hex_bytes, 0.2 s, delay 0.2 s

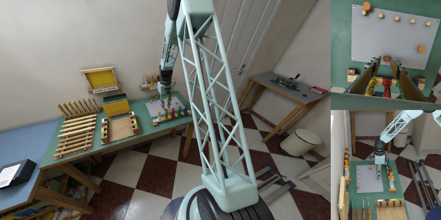R 6 650 803, 1 100 0, 93 -1 37, 40. Camera 710, 0 66 75, 100 0 0

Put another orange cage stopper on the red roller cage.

7FE804898800800800C57
